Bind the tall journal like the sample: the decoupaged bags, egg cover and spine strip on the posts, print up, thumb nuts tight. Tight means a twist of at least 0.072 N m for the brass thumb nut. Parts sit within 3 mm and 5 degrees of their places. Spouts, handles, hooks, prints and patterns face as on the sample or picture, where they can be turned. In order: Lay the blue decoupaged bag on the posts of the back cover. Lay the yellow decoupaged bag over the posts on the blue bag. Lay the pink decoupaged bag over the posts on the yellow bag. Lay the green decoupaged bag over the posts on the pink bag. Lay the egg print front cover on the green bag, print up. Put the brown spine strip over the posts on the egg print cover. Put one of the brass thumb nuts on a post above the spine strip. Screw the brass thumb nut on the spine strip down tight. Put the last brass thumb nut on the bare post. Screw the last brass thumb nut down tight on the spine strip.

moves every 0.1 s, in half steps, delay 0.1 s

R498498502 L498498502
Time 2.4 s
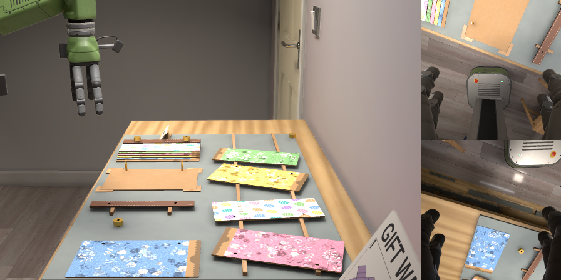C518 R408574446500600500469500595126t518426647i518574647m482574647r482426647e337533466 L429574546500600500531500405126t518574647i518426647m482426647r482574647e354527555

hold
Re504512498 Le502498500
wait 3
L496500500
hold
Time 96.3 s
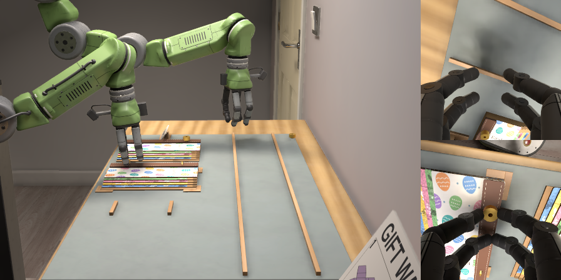C518 R450614565510599501497500600014t518485646i518515646m482507643r482494643e377581541 L518605622500600500532500405030t518523647i518477647m482477647r482523646e443557630

R493498486500620500500
R490500487500618500500
R486500489500618500500
R485498492500618500500
R484498494500618500500
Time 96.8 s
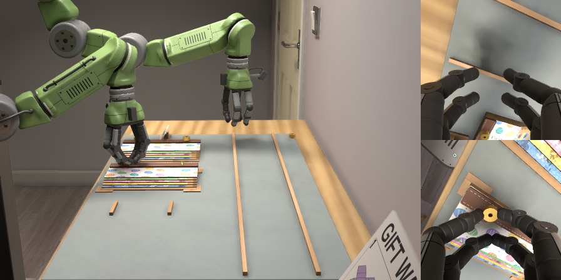C518 R448614562505599491587500549014t518485646i518515646m482507643r482494643e378581542 L518605622500600500532500405030t518523647i518477647m482477647r482523646e443557630

R481498498500620500500
R483498501500616500500
R486500502500598500500
R488498503502572499500
R493498503502540499500
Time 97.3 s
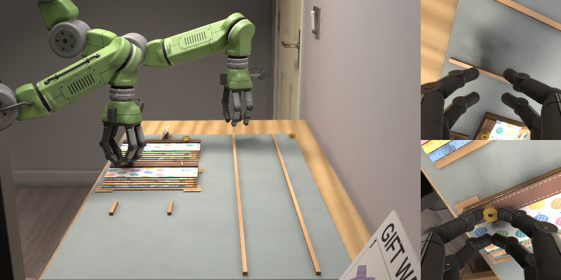C518 R444614561496599491592500460014t518485646i518515646m482507643r482494643e378575542 L518605623500600500532500405030t518523647i518477647m482477647r482523646e443557630

R496500502500514500500
hold
R498498501500500500500
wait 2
R499498498500498500500t500506498i500491497m500497499r500503499
R499498498500492500500t500502499i500497499m500499500r500501500
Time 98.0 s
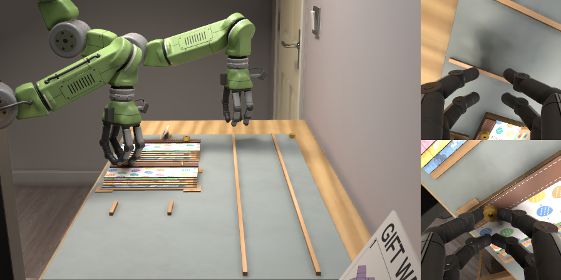C518 R444614562494599492583500444014t518485646i518515646m482507643r482494643e378574542 L518605622500600500532500405030t518523647i518477647m482477647r482523646e443557630

R502496499500470500500t500499500i500501500m500501500r500499500
R505494497500444500500t500499500i500501500m500501500r500499500
R509494496502414499500t500498500i500502500m500502500r500498500
R512496497502392499500t500498500i500502500m500503500r500497500
R513498500499382498500t500495500i500505500m500507501r500492501
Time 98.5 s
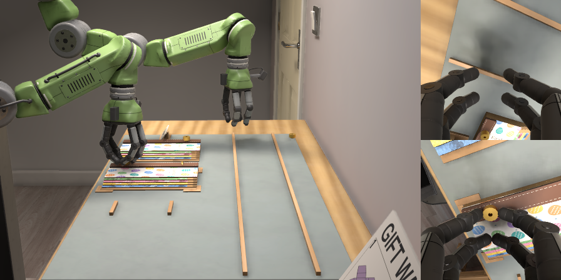C518 R445613561497600491598501480019t518483647i518517647m482509644r482493644e377573541 L518605623500600500532500405030t518523647i518477647m482477647r482523646e443557630

R515498504499382498500t500496500i500504500m500509502r500489502
R512498507500382500500m500509502r500489502
R510500511500382500500m500507502r500492502
R508500512500380500500
R504500514500380500500m500503501
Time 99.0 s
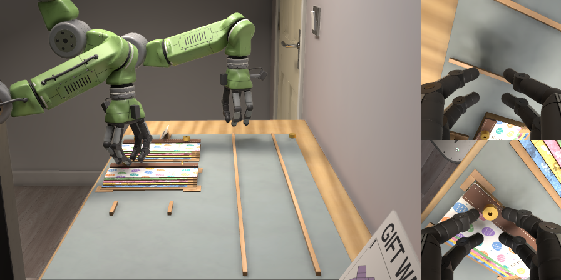C518 R449613563508600494563500578028t518478647i518522647m482519646r482481646e375572541 L518605623500600500532500405030t518523647i518477647m482477647r482523646e443557630

R501498515500382500500
R499498516502382499500r500499500
R495498513502380499500
R491498513500380500500
R486500513500380500500
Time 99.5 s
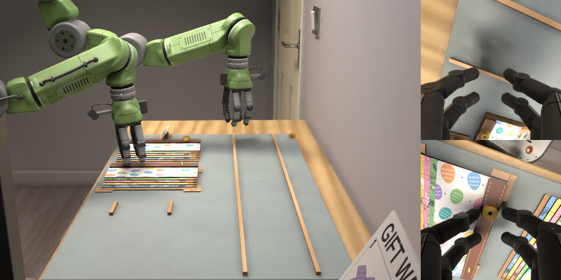C518 R450613567509600503470500595028t518478647i518522647m482522647r482479646e374569540 L518605623500600500532500405030t518523647i518477647m482477647r482523646e443557630

R485500511499382498500
R483500506499382498500
R483498501500380500500e507494501
R482498500501380502500e510502502
R483498497500380500500e510500502
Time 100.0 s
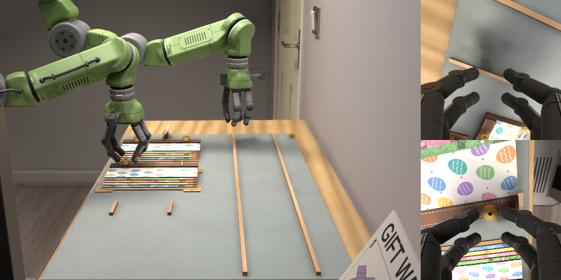C518 R446613569501600510400500506028t518478647i518522647m482522647r482478646e374565540 L518605623500600500532500405030t518523647i518477647m482477647r482523646e443557630

R483498493500380500500e508492503 Le502500499
R484500490500380500500e508494503
R488500488500380500500e508494503 Le502502499
R491498486500380500500e508496503
R495500485500380500500e505496502 Le502502499
